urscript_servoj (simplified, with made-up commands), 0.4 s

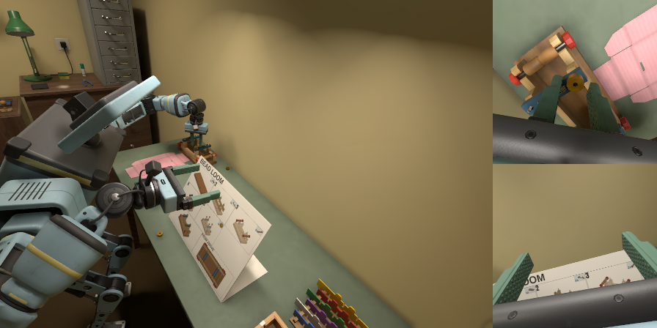R joints 34 95 34 133 65 -38 -130, 505 -312 383, 94 35 -7, 35 -94 -3, 110. L joints 136 58 -90 99 -81 100 -68, 521 341 126, -1 -1 -100, -94 33 0, 32. Torso joints 300. Base. Camera 459 -808 770, 25 80 -55, 97 -23 11
right: servoj([0.5880, 1.6506, 0.5907, 2.3201, 1.1348, -0.6560, -2.2652])
right: rq_move(0)
left: servoj([2.3812, 1.0207, -1.5647, 1.7285, -1.4127, 1.7399, -1.1833])
left: rq_move(181)
set_torso([0.300])
set_base([0.000, 0.000, 0.0000])

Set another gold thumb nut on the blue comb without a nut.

right: servoj([0.5905, 1.6523, 0.5925, 2.3185, 1.1395, -0.6569, -2.2672])
left: servoj([2.3795, 0.9046, -1.5344, 1.6397, -1.2991, 1.6723, -1.0863])
left: rq_move(154)
set_torso([0.299])
set_base([0.000, 0.000, 0.0001])
